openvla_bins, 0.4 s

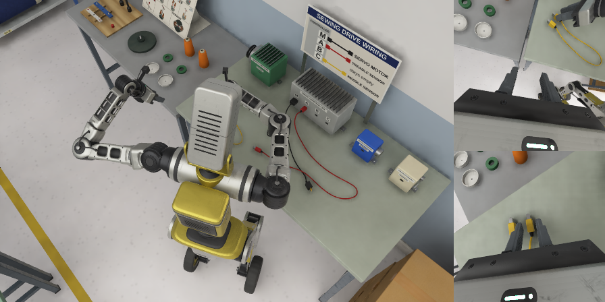R -24 -286 1793, -19 -11 98, 93 -34 14, 27. L -297 -234 1611, 41 8 91, 72 59 -37, 46. Base. Camera 1451, -5 -49 -87

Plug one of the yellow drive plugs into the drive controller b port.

128 134 139 128 128 128 62 128 128 128 128 128 128 107 128 128 128
